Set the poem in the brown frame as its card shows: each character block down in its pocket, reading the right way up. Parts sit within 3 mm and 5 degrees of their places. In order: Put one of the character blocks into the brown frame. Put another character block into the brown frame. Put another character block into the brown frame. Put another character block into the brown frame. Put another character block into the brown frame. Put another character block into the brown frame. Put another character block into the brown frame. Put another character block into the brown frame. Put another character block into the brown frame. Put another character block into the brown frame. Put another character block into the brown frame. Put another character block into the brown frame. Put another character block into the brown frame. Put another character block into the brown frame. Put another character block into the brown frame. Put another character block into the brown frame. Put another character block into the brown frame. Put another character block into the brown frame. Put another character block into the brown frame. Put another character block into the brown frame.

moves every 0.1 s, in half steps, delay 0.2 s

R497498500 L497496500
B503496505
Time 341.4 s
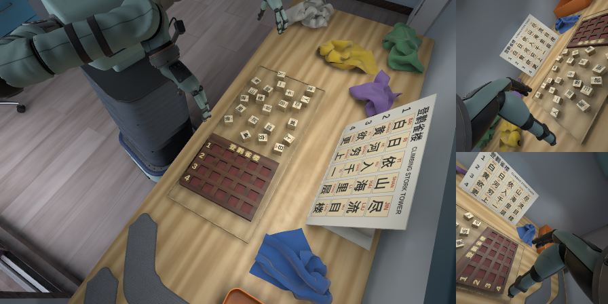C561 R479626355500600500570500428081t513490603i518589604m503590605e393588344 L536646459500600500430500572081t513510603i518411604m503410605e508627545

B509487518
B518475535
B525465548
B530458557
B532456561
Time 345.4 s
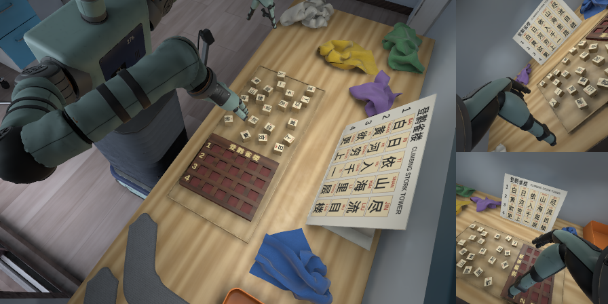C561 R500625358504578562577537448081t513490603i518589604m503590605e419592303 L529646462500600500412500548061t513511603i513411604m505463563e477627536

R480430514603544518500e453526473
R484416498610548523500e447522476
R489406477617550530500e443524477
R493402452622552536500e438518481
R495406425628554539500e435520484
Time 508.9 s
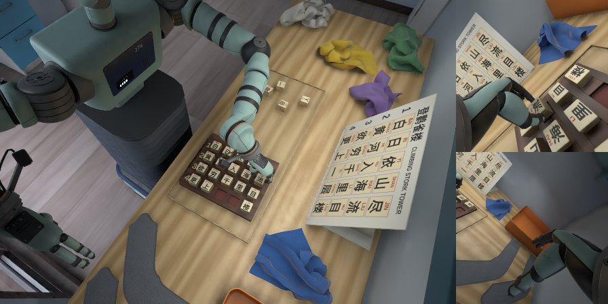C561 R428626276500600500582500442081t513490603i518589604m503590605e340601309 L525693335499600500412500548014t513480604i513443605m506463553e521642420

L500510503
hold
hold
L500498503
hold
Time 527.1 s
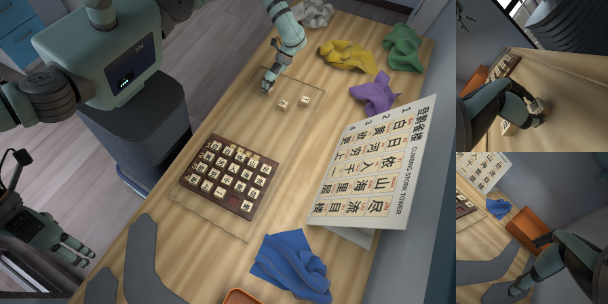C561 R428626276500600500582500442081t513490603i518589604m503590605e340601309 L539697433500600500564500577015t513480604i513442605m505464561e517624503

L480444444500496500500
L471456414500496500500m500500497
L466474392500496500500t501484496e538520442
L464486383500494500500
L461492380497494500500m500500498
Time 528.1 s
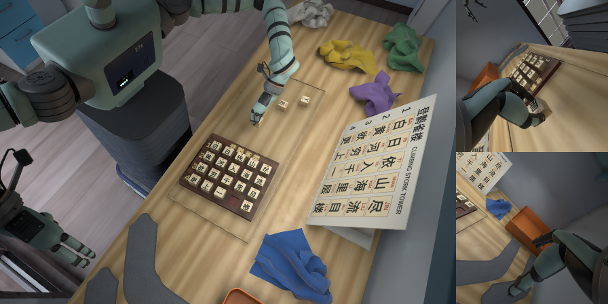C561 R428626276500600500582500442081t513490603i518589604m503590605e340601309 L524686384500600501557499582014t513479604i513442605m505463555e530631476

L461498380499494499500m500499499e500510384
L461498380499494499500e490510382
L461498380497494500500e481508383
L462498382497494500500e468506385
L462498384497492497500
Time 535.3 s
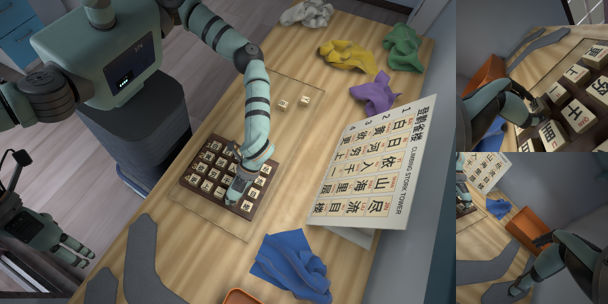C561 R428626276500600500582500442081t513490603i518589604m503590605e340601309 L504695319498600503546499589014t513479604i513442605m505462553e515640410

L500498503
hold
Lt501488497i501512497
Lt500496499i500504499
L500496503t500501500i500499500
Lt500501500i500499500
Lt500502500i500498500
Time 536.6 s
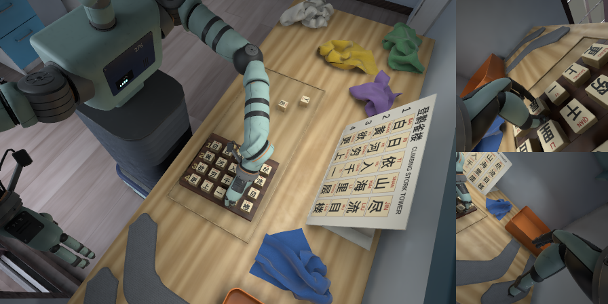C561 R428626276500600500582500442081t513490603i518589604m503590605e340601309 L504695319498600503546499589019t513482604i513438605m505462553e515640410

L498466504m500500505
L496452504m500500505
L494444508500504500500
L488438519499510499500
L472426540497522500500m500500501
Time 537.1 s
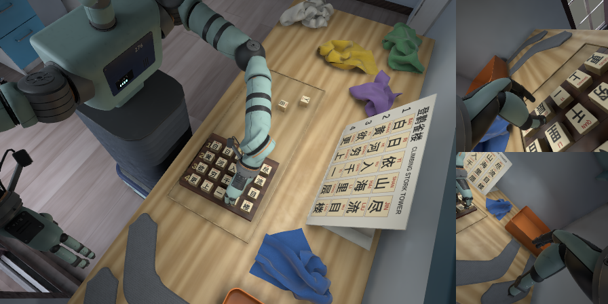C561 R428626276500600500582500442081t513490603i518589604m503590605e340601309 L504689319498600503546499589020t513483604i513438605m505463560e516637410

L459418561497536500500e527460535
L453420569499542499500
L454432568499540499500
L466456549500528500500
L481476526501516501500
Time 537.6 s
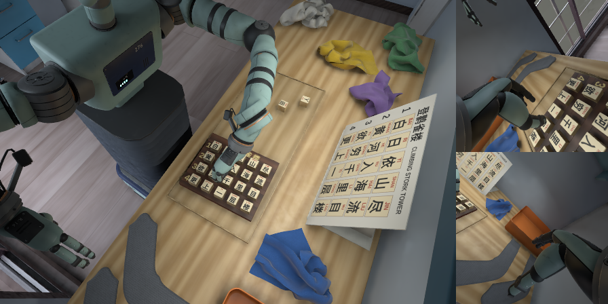C561 R428626276500600500582500442081t513490603i518589604m503590605e340601309 L496669331500600501566499575020t513483604i513438605m505463562e523626419

hold
L498496504
hold
L498496504
hold
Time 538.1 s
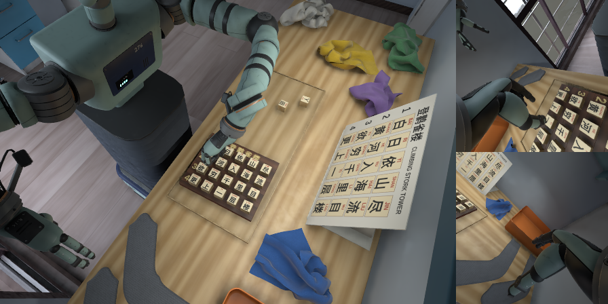C561 R428626275500600500582500442081t513490603i518589604m503590605e340601309 L491663337500600500576500565020t513483604i513438605m505463562e524624422

hold
hold
hold
hold
hold
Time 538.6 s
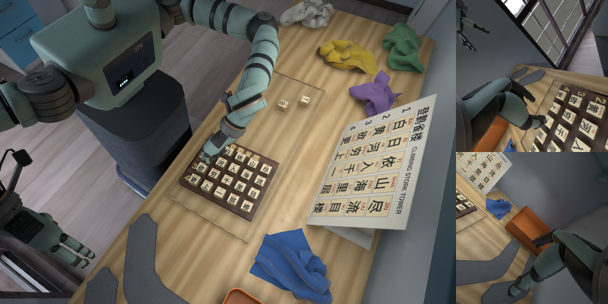C561 R428626276500600500582500442081t513490603i518589604m503590605e340601309 L491663338500600500576500565020t513483604i513438605m505463562e524624422

hold
hold
hold
hold
hold
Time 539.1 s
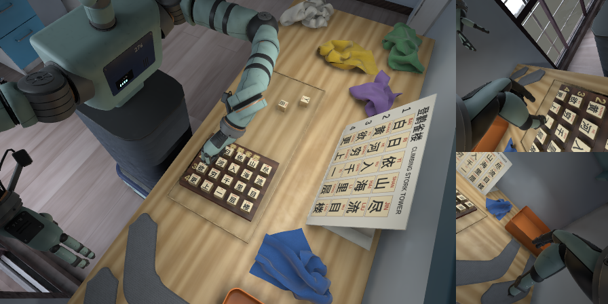C561 R428626276500600500582500442081t513490603i518589604m503590605e340601309 L491663338500600500576500565020t513483604i513438605m505463562e524624422

done
